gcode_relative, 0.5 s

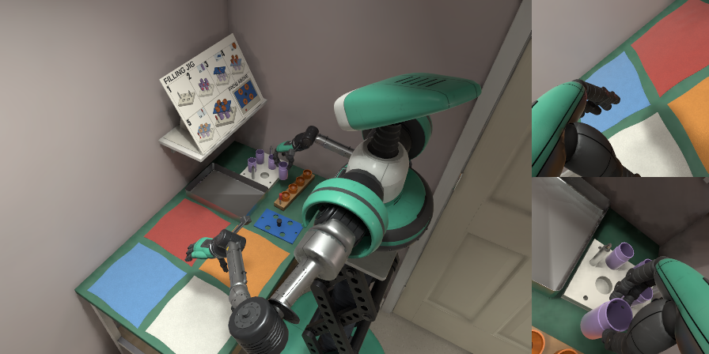R 427 -298 144, -1 1 -100, 100 -8 -1, 31, tips 15 22 124, 24 68 126, 6 68 125, -10 43 56, -22 41 51. L 378 277 204, 0 0 -100, -100 0 0, 96, tips 15 12 123, 21 -106 124, 4 -106 125, -13 -107 122, -28 -104 102. Base. Camera -124 797 1273, 36 -62 -70, -86 -51 1

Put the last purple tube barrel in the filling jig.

T1 G91 G1 X77.6 Y-12.6 Z-10.8 A0.3 B-0.1 C0.0 S16.4
